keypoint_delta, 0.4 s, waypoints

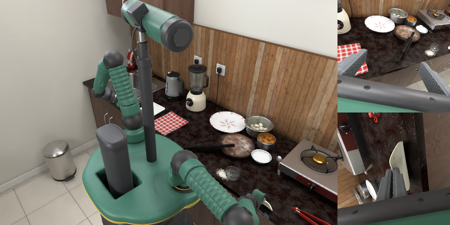R 456 1082 795, 57 61 54, -44 79 -43, 2. L -192 807 1275, 86 49 16, 19 0 -98, 110. Base. Camera 2016, -1 56 83, 100 2 0

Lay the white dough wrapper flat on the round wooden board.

R546378528464530500459531488 L500500501500500500500501500
